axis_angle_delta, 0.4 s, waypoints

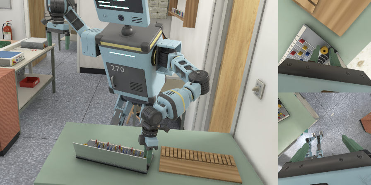R 365 -293 1171, 0 0 -100, 0 -100 0, 110. L 558 367 790, 1 0 -100, 77 64 1, 31. Base. Camera 1507 713 1477, -86 -37 -35, -42 90 8

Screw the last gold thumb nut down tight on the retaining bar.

right position: 0.0 0.0 0.0
left position: 0.0 0.0 0.0; rotation: -0.11 0.18 0.98 1.6; gripper: 0.0
base: 0.0 0.0 0.0
